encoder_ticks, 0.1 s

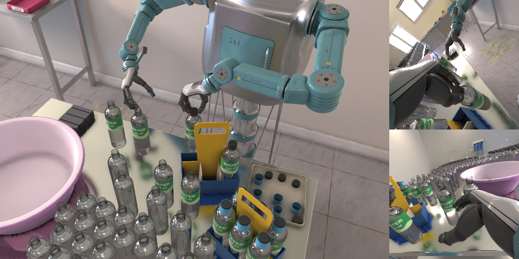R joints -29 61 4 112 113 -25 -1, 360 -289 160, 8 82 -57, 100 -10 -1, 76, tips 16 1 124, 21 92 125, 4 92 125. L joints 83 20 -94 110 67 -51 20, 361 -63 221, 0 0 -100, -26 97 0, 21, tips 16 -26 124, 21 -62 125, 4 -62 125. Torso joints 442. Base. Camera 1123 385 1003, -61 -36 -71, -52 85 2
1716,2742,2093,3324,3338,1768,2041,76,16,1,124,21,92,125,4,92,125,2991,2279,973,3303,2806,1472,2279,21,16,-26,124,21,-62,125,4,-62,125,442,0,0,2048

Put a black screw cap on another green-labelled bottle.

1785,2713,2134,3199,3403,1623,1960,77,15,1,124,21,93,125,4,92,125,2997,2279,978,3305,2814,1467,2279,6,16,-41,120,20,-51,122,5,-55,122,442,0,0,2048
